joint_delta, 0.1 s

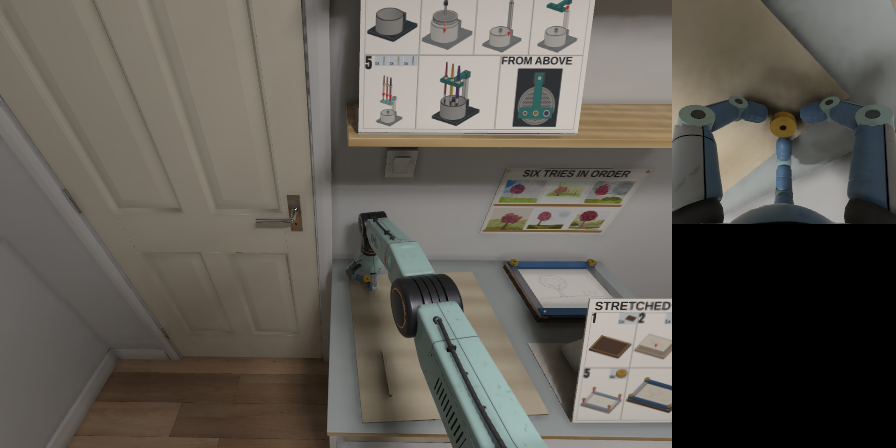R joints -9 80 25 -1 69 -5, 692 108 8, 0 0 -100, 97 24 0, 39, tips 0 -27 133, 24 13 132, -24 14 133. Torso joints 307. Base. Camera 56 211 771, 78 1 -63, 1 -100 0

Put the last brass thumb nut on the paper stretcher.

R500500500500500500490t500506500i496498500m505497500 B500500500
